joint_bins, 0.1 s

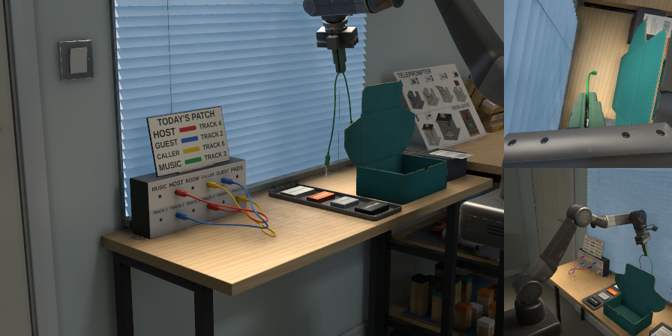R joints 1 51 42 -19 81 72, 746 -142 353, 11 -32 -94, -94 -33 0, 3. Torso joints 438. Base. Camera -649 1479 552, 72 -65 -23, -67 -74 -1

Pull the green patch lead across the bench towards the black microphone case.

128 124 126 130 130 117 0 128 128 128 128
